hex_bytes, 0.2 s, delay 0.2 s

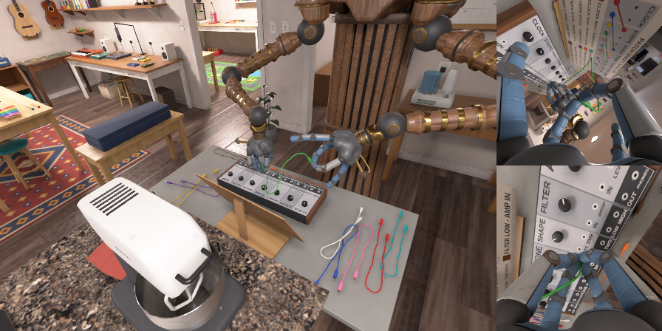R -3 761 1004, 0 100 0, 89 0 46, 4, tips 0 -11 177, 14 0 178, 0 13 179, -10 0 177. L 187 577 769, -81 57 15, -19 0 -98, 4, tips 0 13 163, 122 0 174, 0 -11 163, -124 0 173. Base. Camera 879, -5 59 80, 100 9 0

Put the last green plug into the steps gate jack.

7EE7FF84C800800800FFF800800800800800800800800800800800800800800800800800800FFA8007F27F480080080080080C7E8814800803800800800
